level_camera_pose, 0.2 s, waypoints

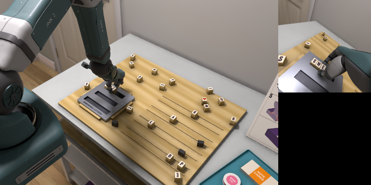R -118 780 877, -19 98 7, 62 7 78, 9, tips 15 29 124, 15 63 126, 7 44 69. Base. Camera 1627, -1 68 74, 100 1 0
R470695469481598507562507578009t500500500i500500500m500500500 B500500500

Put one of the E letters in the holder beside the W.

R470695469481598507562507578018t500494500i500507500m500500501
